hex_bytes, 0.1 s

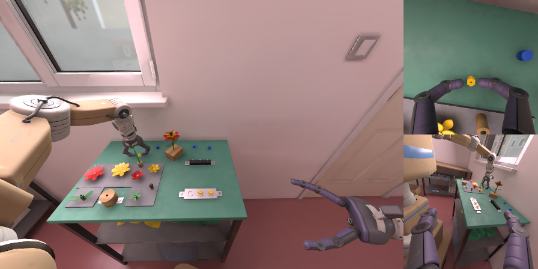R 260 363 162, -94 22 27, 23 -19 95, 126, tips 0 -74 146, 0 74 147. L -337 526 515, -4 99 15, 97 0 22, 23, tips 0 20 130, 0 -20 130. Base. Camera 531, 0 60 80, 100 0 0

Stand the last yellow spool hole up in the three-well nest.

8008008008008008000008008008008008008007F67FD80B800800800D06800800800800800800800800800
